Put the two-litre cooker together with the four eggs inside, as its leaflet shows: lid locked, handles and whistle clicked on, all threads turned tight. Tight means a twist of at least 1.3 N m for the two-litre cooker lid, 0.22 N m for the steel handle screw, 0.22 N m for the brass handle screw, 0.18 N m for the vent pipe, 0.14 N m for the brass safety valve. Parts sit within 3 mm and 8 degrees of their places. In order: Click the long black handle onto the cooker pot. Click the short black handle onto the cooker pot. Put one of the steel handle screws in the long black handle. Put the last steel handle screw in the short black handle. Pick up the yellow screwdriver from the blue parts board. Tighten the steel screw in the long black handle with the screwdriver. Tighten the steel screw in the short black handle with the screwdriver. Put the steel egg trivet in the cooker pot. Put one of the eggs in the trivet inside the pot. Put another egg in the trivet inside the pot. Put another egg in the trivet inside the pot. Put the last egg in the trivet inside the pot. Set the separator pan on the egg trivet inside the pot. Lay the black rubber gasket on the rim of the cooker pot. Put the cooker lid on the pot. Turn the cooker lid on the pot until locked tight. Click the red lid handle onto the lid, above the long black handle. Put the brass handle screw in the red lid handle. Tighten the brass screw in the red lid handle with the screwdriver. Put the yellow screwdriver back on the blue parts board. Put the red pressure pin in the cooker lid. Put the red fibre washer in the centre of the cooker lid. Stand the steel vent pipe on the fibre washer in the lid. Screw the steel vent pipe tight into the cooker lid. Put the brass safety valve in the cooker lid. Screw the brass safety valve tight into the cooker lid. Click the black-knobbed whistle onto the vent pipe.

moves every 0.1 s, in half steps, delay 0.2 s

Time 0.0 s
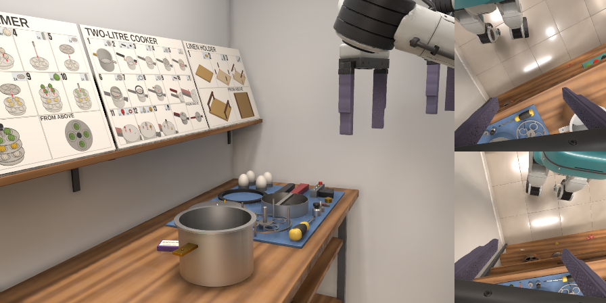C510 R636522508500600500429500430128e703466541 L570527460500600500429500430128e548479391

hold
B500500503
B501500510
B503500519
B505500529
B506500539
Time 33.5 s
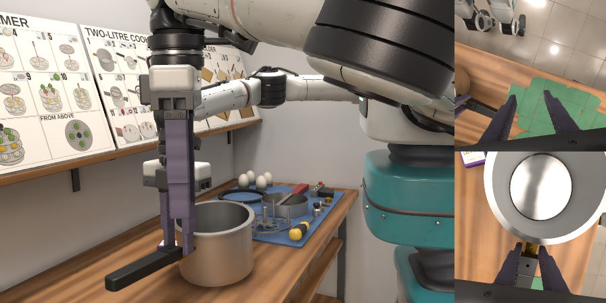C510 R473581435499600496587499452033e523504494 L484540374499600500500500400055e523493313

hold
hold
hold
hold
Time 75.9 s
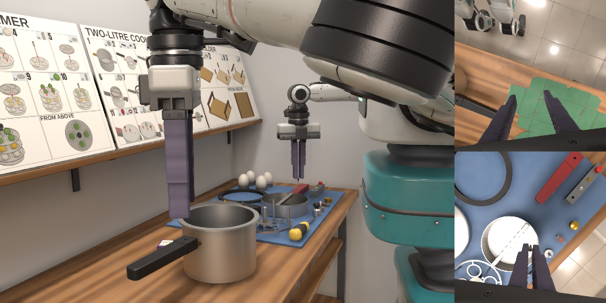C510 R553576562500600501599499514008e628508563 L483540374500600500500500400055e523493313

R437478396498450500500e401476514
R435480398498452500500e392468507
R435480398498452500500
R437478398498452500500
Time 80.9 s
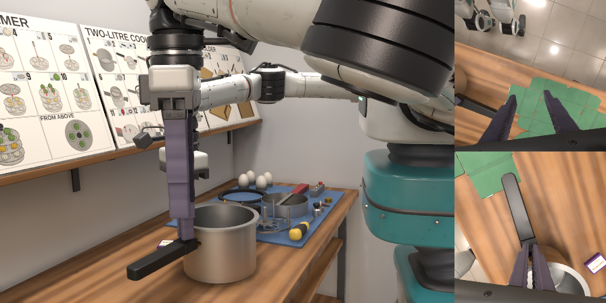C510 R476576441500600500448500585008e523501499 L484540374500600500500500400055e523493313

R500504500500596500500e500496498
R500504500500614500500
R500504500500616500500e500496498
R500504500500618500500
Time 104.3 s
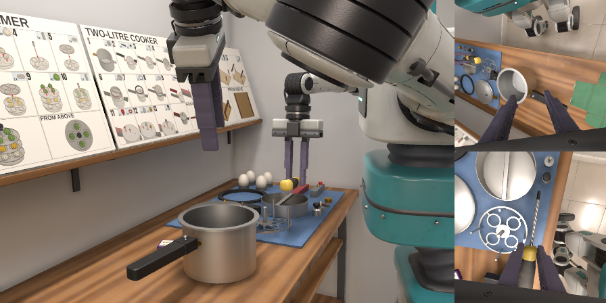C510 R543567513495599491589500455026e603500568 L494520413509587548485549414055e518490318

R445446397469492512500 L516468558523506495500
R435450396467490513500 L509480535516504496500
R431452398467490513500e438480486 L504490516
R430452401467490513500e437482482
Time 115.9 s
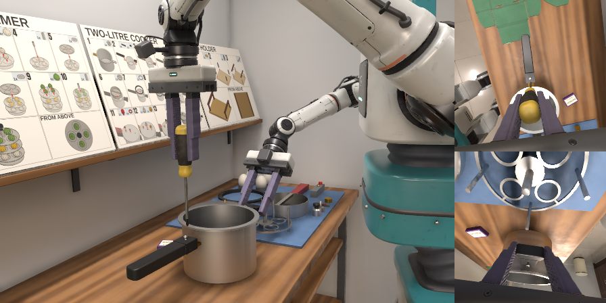C510 R511582495462571441584500445053e600509568 L477537442500600500414500552029e508457375

L497516492498492500500
L499518496500496500500
L500518498500498500500
L500516500
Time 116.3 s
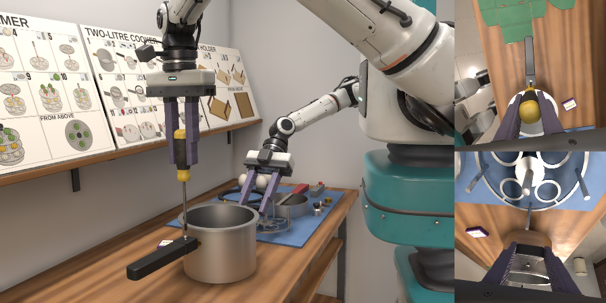C510 R511582495462571441584500445053e600509568 L477539441500600500411500546029e508457374

L500512500
L500508500
L500510500
hold
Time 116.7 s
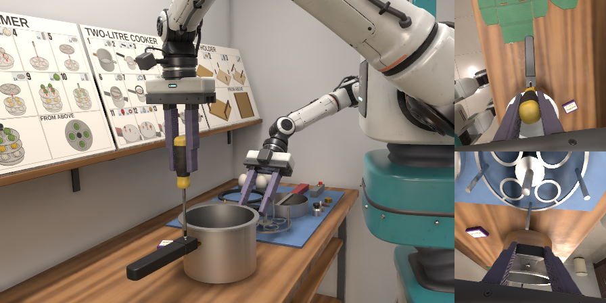C510 R511582495462571441584500445053e600509568 L476542441500600500411500546029e507458374

hold
L500508500500548500500
L500508498500596500500
L498508498502614498500
L498508498502616498500
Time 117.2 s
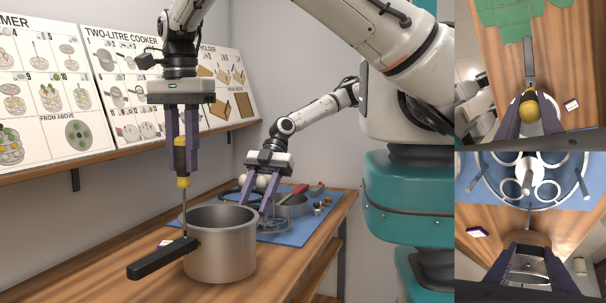C510 R511582495462571441584500445053e600509568 L476542441500600499418500557029e507459374

L498508500500618498500e484526490
L498508500500618500500e486524490
L498508500502616498500e484526490
L498508500502616498500
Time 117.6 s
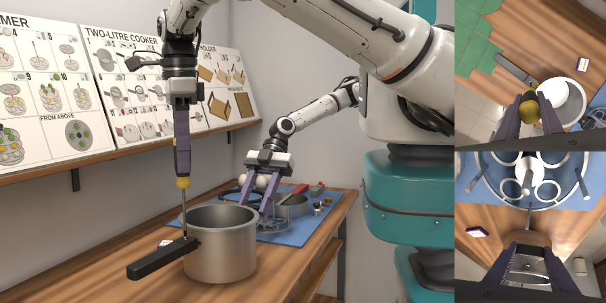C510 R511582495462571441584500445053e600509568 L476542441500600499490501600029e503465371

L498508500502616498500
L500508502502616500500
L500508502502616500500
L498508502500618498500
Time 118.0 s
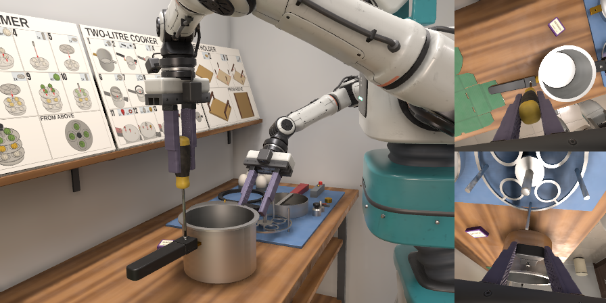C510 R511582495462571441584500445053e600509568 L476542441500600499570501572029e500470370

L498508502500618498500e492520499
L500508502502616498500e494518497
L502508502502616498500e492522497
L500508502500616498500e492522497
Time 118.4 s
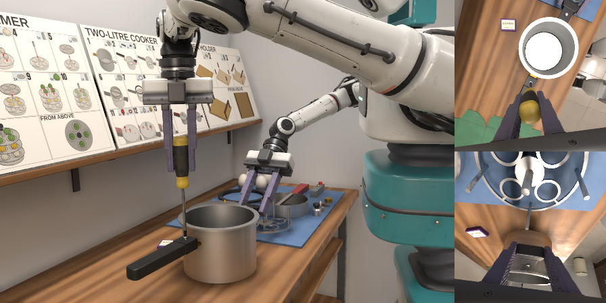C510 R511582495462571441584500445053e600509568 L475542441500600499600500493029e498474370

L502508502500616498500e492522497
L502508502502618498500e493520495
L502508500502618498500
L502508500500616498500
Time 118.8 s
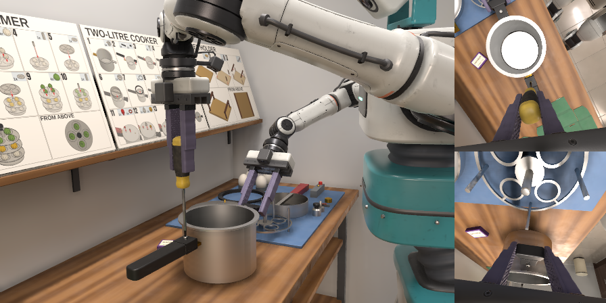C510 R511582495462571441584500445053e600509568 L476542441499600499559500420029e496478370

L502508500500616498500
L502508500500616498500
L502508500500616498500
L502508500500610498500e497512496
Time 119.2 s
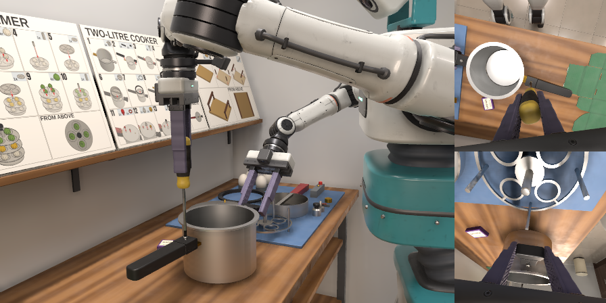C510 R511582495462571441584500445053e600509568 L476542441500600500477500403029e495482369

L502508500500570500500
L502504500
L500490500500498498500
L500476500502482498500
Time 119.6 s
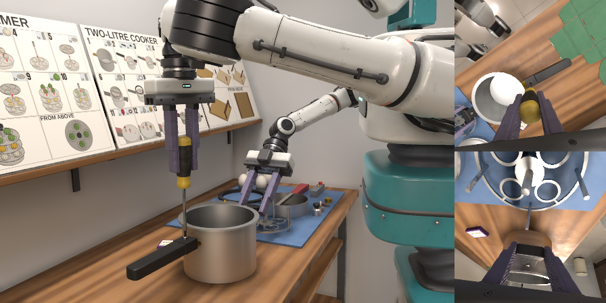C510 R511582495462571441584500445053e600509568 L476542441499600500418499442029e494484369

L500474500500446500500
L498484500500408500500
L498494502500390500500
L498498500500386500500e506482499
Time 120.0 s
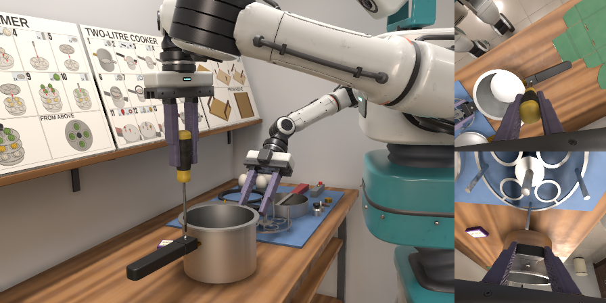C510 R511582495462571441584500445053e600509568 L476538441500600500430500429029e495482369

L498500498500386500500
L498500500500388500500
L498500498500388500500
L500500500500386500500e510478497
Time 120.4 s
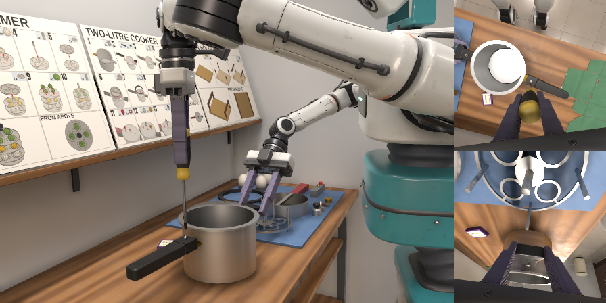C510 R511582495462571441584500445053e600509568 L476538441500600500507500400029e496479370

L500500498500386502500
L500498498500388502500
L498500498500388500500
L498500498500386500500
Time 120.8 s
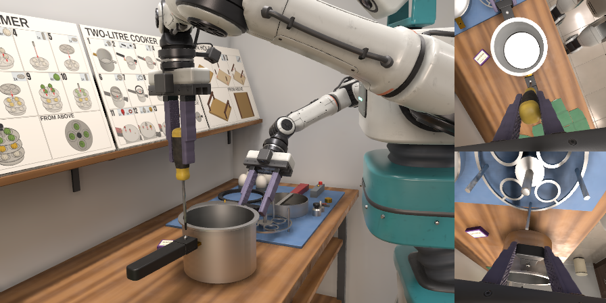C510 R511582495462571441584500445053e600509568 L476538441500600500580500440029e498475370

L500500500500386500500e512476500
L502498500500386500500
L502498498500386502500
L502500498500388502500
